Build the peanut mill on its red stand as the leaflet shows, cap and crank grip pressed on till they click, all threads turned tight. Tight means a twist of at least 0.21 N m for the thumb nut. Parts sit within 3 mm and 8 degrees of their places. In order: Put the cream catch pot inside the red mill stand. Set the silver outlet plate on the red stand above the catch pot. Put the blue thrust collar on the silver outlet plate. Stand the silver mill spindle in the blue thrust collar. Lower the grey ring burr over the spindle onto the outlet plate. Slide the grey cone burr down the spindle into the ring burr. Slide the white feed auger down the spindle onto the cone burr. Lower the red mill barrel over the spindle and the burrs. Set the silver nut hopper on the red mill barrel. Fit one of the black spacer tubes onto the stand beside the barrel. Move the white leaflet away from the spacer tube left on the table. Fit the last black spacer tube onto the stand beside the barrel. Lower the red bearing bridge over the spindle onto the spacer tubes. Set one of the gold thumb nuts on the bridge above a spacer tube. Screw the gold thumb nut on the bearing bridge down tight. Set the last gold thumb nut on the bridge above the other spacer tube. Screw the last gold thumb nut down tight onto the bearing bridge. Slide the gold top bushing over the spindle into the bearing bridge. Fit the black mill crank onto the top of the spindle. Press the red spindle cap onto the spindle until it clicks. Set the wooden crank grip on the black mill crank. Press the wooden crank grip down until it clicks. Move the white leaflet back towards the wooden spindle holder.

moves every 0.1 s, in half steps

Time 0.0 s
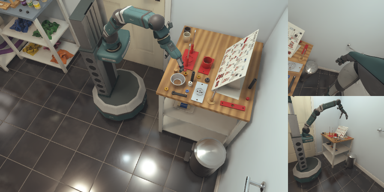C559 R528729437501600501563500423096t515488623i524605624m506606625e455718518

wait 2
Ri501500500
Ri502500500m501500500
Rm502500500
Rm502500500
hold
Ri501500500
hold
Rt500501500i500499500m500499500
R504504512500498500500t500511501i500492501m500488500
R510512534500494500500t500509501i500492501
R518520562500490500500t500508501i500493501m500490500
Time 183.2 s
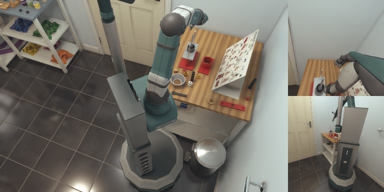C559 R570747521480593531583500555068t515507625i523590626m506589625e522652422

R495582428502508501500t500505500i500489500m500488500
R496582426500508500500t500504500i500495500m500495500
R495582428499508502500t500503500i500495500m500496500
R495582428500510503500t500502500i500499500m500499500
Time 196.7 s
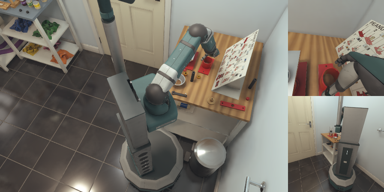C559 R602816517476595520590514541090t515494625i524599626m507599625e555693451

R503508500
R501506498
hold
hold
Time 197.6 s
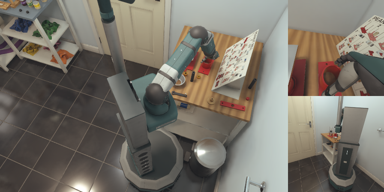C559 R603823516476595520590514541090t515494625i524599626m507599625e557698452

R501522498
R501508498500500500500
R500500500
Rt500504500i500496500m500495500
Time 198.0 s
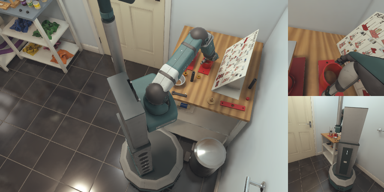C559 R603826516476595520590514541089t515495625i524599626m507599625e557700453

hold
Rt500504500i500496500m500495500
Rt500503500i500496500m500495500
Rt500503500i500496500m500495500
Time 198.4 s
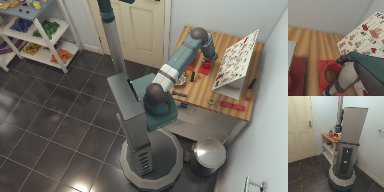C559 R603826516476595520590514541078t515500625i524593626m507592625e557700453

Rt500503500i500496500m500495500
Rt500503500i500496500m500495500
Rt500503500i500496500m499500500
Rt500503500i500496500m500501500
Rt500503500i500496500
Rt500502500i500499500m500497500
Rt500508500i500496500m500494500
Rt501514500i499493500m500491499
Rt501514500i499492500
Rt501516500i499491500m500491499
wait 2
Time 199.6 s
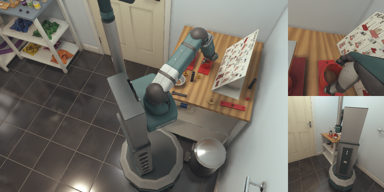C559 R603826516476595520590514541067t515506625i524587625m507588625e557700453

R501500498503506502500t501515499
R500502497508512503500
R500502497512518504500
R501502496514520505500
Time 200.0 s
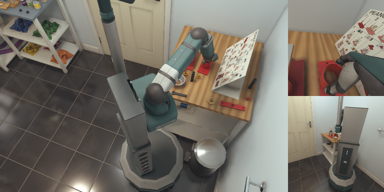C559 R603826516477593528593513533067t514505624i524587626m507588625e557700453

R501502496514518505500
R501500496511514505500
R501500498506510502500
hold
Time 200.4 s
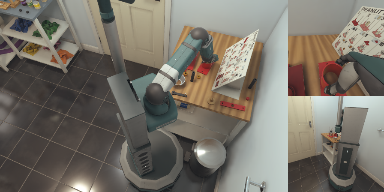C559 R603826516477590536596514526067t514505624i524587626m507587625e558700452

hold
R500478500500500500500
R498452499
R499420502
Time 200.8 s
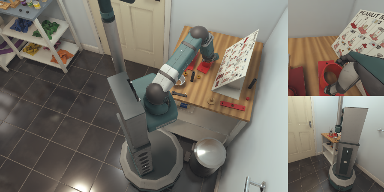C559 R603820516477590536596514526067t515505624i524587626m507587625e557697451

R497402500
R498390503
R496390502t503516500
R495388504
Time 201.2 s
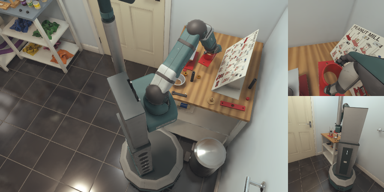C559 R602798516477590536596513526067t515505624i524587626m506587625e551682445

R492388504500498500500
R488388506
R486390510499496502500
R480392511499496502500
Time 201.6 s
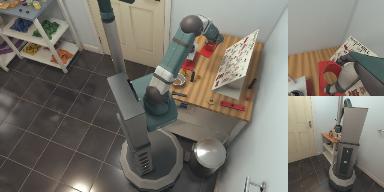C559 R600776517477590536595514528067t516505625i524587626m506587625e543669438

R475394514500494500500
R461400521500492500500t500516500
R445410530500488500500
R429430538500486500500
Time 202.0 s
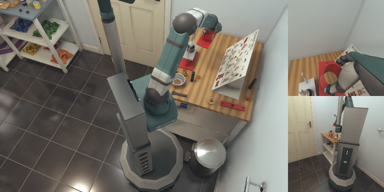C559 R591757522475591534593514534067t515505625i524587626m506587625e535661431

R416452546500484500500
R411484550499482502500
R415508548500482500500
R438526532500488500500
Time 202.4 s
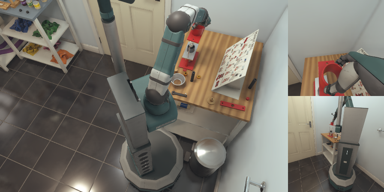C559 R575755531471591530588514545067t515505625i524587626m506587625e528659433

R465530519500494500500
R484524508
R493516503
R497508500500500500500
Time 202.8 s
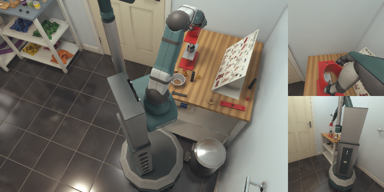C559 R572760532470591530588514546067t515505625i524587626m506587625e528661436

R498504499
hold
hold
hold
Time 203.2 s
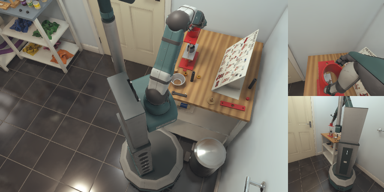C559 R572760532470591530587514546067t515505625i524587626m506587625e528661436

R503508500497500500500
R503518500494498501500
R503522500
R503518500
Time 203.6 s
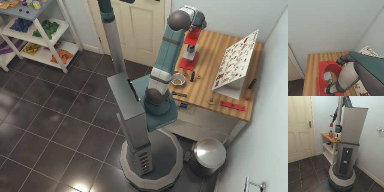C559 R572764532469591527587516547067t515505625i524587626m506587625e529663438

R501514498
R501514498
R500508500
R500502500
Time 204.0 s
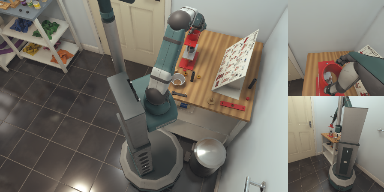C559 R572767532469591527587516547067t515505625i524587626m506587625e530664439

hold
hold
R500522500500498500500
R497546500500496497500
R497566500498494496500
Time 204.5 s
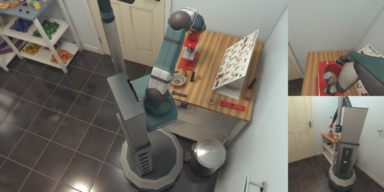C559 R572771532469591526586515548067t515505625i524587626m506587625e531666441

R499570502498494496500
R497574500500494497500
R496576502500494497500
R496574502500494497500
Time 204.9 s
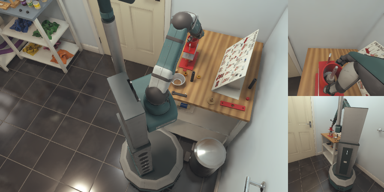C559 R572786532470592524585514551067t517505625i523587626m506587625e535673447

R496568502500494497500
R496554502500494497500t498516499
R496536502
R496518502
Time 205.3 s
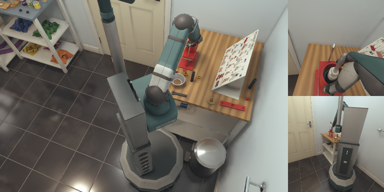C559 R572798533471593522584513553067t518505625i523587626m506586625e537679452

Rt496516499
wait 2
Rt495517499i501492500
Rt496513500i500494500m501495500
Rt499504500i500498500m500498500
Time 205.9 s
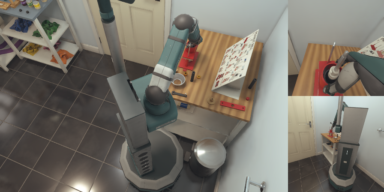C559 R572799532472593523584513553067t517505625i523587625m506586625e538680453

Rt500499500i500501500m500501500
Rt500497500i500503500m500503500
Rt500496500i500505500m500505500
Rt499492500i500509500m500511500
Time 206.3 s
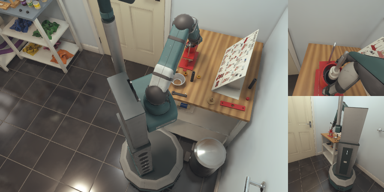C559 R572799533472593523583512554075t517500625i523591626m506590625e537680453

R497500500t499495500m500508500
hold
R498498499t499501500
R500484500
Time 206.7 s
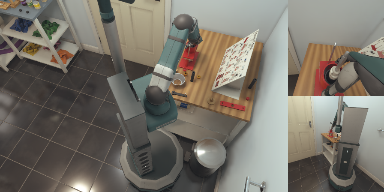C559 R572798533471593522583513554085t516496625i523597626m506597625e537680453

R500466500
R500448500
R498442499
R500444500
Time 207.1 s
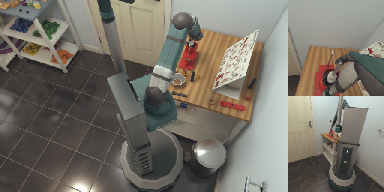C559 R571788533471593523583512554085t516497625i523597626m506597625e535674449

R500456500
R500476500
R500492500
hold
hold
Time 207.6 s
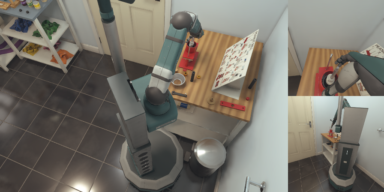C559 R571784533471593522583513554085t516497625i523597626m506597625e534671446

hold
Rt500496499i500506498m500502499
Rt499485496i499517493m500511496
Rt499475490i498523489m499520492
Rt501473485i498523486m498528485
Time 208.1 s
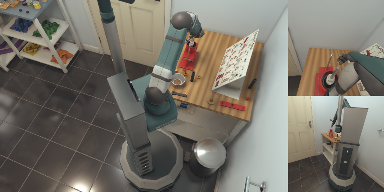C559 R571784533471593522583513554096t515478619i522616617m506612620e534671447

Rt500481486i499518488m498520489
Rt499491491i499511492m499514491
Rt500496495
Rt500498498
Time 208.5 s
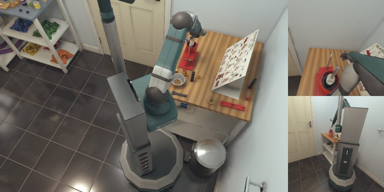C559 R571784533471593522583513554096t515464607i521630607m504630609e534671447

R501500496t500503503i500493506m500494505
R502502477498500499500t500512510i500487510m500488510
R503502451500500497500m500488509
R504504422499502494500t500509506m500494504
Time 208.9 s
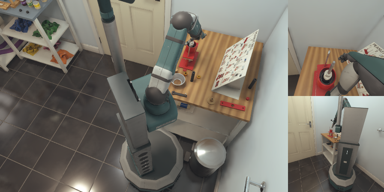C559 R572784526473594522584511554096t515474616i521618617m504619618e534669444

R503506402499502494500t501500500i500499500m500500499
R499512394497500493500t500499499i500497502m500499500
R490520393499498492500i500500501m500499502
R474534398497496490500t500502501m500498502
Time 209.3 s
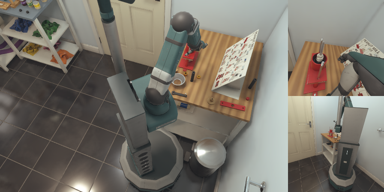C559 R571787505478595522584507554096t515475615i521617618m504618618e533663436

R458546407496492492500t500503501i500498501
R445556422496488492500t500501501i500500499
R436564435496484492500t500501501
R429568445497482493500i500501499
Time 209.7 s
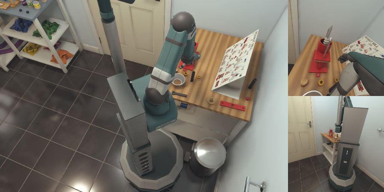C559 R559799489482597518579503561096t515477617i521617617m504617619e534663436

R427572451497480493500
R431576459497480493500
R439576464499484494500
R457568474500488497500
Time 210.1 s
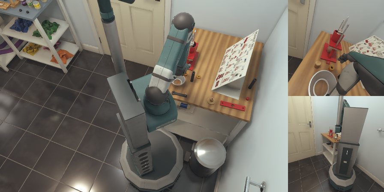C559 R548812481485598515572501570096t515477617i521617617m504617619e536674448

R473556486500492497500
R489536495
R496520499
R500510500
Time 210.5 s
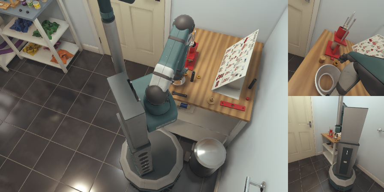C559 R544821480485598514569500572096t515477617i521616617m504617619e538682454

R500506500
R500504500
hold
hold
hold
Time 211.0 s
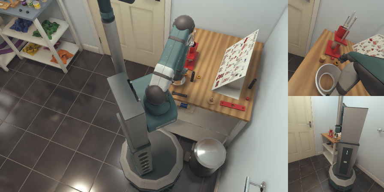C559 R544822480485598514569500572096t515477617i521616617m504617619e538683455

R500516500
R500532500
R500542500
R501538498
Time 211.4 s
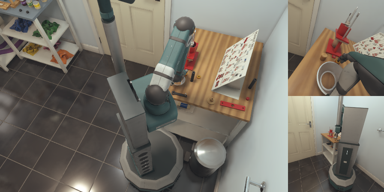C559 R544827480485598514569500572096t515477617i521616617m504617619e540689458

R501524498
hold
hold
Rt500503502i500496503m500495503
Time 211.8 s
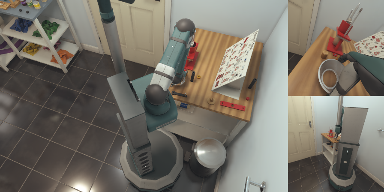C559 R544830479485598514569500572096t515477617i521616617m504617619e541692460

Rt500505503
Ri500496503m500495503
Ri500495503m500495503
Rt500504502i500495503m500495503
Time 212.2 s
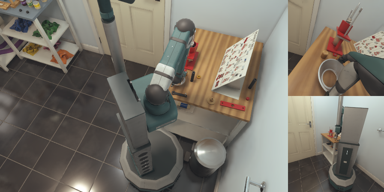C559 R544830479485598514569500572096t515482620i521611621m504610623e541692460

Rt500506503i500494503m500495503
Ri500494503m500495502
Rt500506503i500499501m500495501
R498500499t500501500m500495500
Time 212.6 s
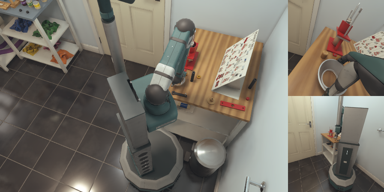C559 R544830479485598514569500572096t515485622i521609623m504604625e541692459

Rm500496500
Rm500495500
Rm500495500
Rm500495500
Rm500495500
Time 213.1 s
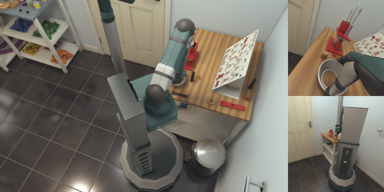C559 R544830479485598514569500572096t515483621i521609623m504597625e541692459

Rt500508503i500495502m500499500
Rt500513504i500493502
Rm500499500
Ri500494502m500498500
Rm500497500
Rt501511504
hold
R502498501
R502478501
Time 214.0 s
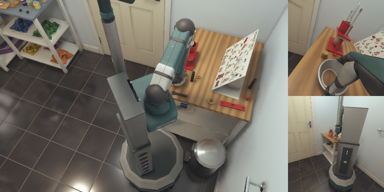C559 R544830479485598514569501572096t515486622i521608623m504599625e540691459

R502454501
R503424502t500509503i500493502m500496500
R503404502t500509502i500494502m500496500
R504392508t500507501i500494502m500496500
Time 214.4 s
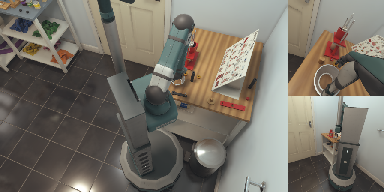C559 R545816480485598514569500572085t515497626i521600626m504595625e536677451

R506394512t500507501i500495501m500497500
R505430511t500497498i500499499m500495500
Rt500496498m500495500
Ri500500499m500495500
